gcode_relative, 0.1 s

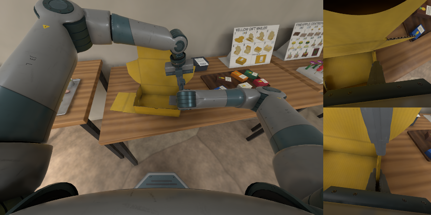R 579 -113 29, 63 -7 -78, -10 -99 0, 8. L 610 -113 120, 8 -21 -97, -10 -97 20, 0. Base. Head 0 51. Camera 131 -1 541, 62 0 -78, 0 -100 0

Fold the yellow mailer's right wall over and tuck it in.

T1 G91 G1 X0.0 Y0.0 Z0.0 A0.0 B0.0 C0.0 S8.2
T2 G91 G1 X0.5 Y1.0 Z-8.1 A0.0 B0.0 C0.0 S0.4
